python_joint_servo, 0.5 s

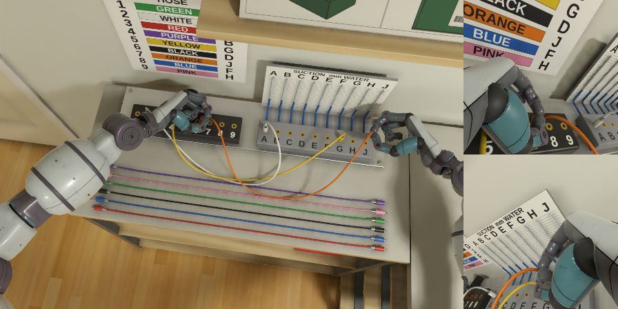R joints 106 54 -68 70 138 -42 9, 940 -294 139, -1 92 -39, 100 2 0, 0, tips 22 49 134, 28 66 136, 9 56 78. L joints 114 48 -87 80 114 -25 34, 946 141 70, 1 -83 -56, -100 -2 1, 0, tips 23 -48 134, 28 -65 136, 9 -56 78. Torso joints 291. Base. Camera 478 -9 1094, 34 6 -94, 16 -99 -1
right.servo_j([1.847, 0.944, -1.191, 1.226, 2.403, -0.731, 0.162])
right.gripper.move(0.000)
right.move_thumb(0.022, 0.049, 0.134)
right.move_index(0.028, 0.066, 0.136)
right.move_middle(0.009, 0.056, 0.078)
left.servo_j([1.996, 0.831, -1.513, 1.402, 1.987, -0.434, 0.587])
left.gripper.move(0.000)
left.move_thumb(0.023, -0.048, 0.134)
left.move_index(0.028, -0.065, 0.136)
left.move_middle(0.009, -0.056, 0.078)
torso.move(0.291)
base.move(0.000, 0.000, 0.000)

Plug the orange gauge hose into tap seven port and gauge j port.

right.servo_j([1.848, 0.943, -1.191, 1.226, 2.402, -0.732, 0.163])
right.move_thumb(0.026, 0.061, 0.127)
right.move_index(0.030, 0.056, 0.130)
right.move_middle(0.009, 0.056, 0.079)
left.servo_j([1.986, 0.830, -1.501, 1.397, 1.998, -0.439, 0.570])
left.gripper.move(0.001)
left.move_thumb(0.026, -0.061, 0.127)
left.move_index(0.030, -0.054, 0.129)
